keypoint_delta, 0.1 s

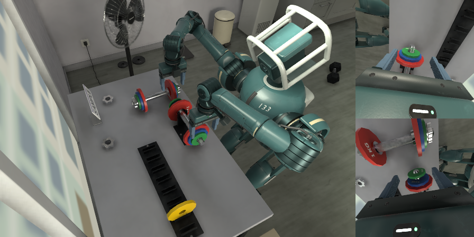R -19 709 819, -1 100 1, 90 1 44, 86. L 101 707 554, 0 100 0, -90 0 -44, 86. Base. Camera 1732, 0 75 66, 100 -1 0

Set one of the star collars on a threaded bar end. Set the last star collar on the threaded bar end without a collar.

R500500501500500499500500499 L500500500500500500500500500 B497480500
